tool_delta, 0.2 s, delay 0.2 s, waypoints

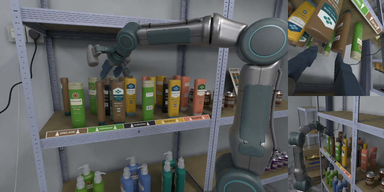R -181 66 723, -54 58 61, -75 1 -66, 52. Base. Camera 1333, 0 22 98, 100 -1 0

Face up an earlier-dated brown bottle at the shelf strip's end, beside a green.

R495527507528500520500 B499500500
